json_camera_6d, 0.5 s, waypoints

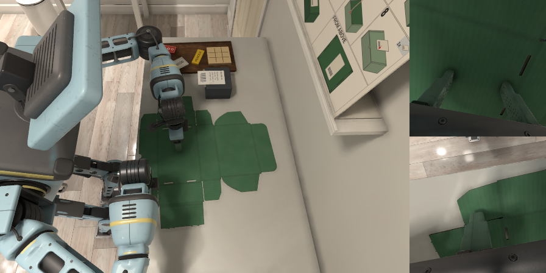R -191 196 861, -2 48 88, -12 -87 47, 0. L -107 9 1002, -2 48 88, -14 -87 48, 76. Base. Camera 898, 3 -48 -87
{"right": {"position": [-0.191, 0.196, 0.861], "rotation": [-0.993, 0.091, -0.076, -0.116, -0.873, 0.473], "gripper": 0.000}, "left": {"position": [-0.107, 0.009, 1.002], "rotation": [-0.991, 0.111, -0.080, -0.135, -0.869, 0.477], "gripper": 0.076}, "base": [0.000, 0.000, 0.000]}

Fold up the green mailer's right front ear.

{"right": {"position": [-0.183, 0.265, 0.863], "rotation": [-0.993, 0.089, -0.078, -0.116, -0.871, 0.477], "gripper": 0.000}, "left": {"position": [-0.110, 0.018, 1.015], "rotation": [-0.990, 0.106, -0.088, -0.135, -0.869, 0.477], "gripper": 0.076}, "base": [0.000, 0.000, 0.000]}
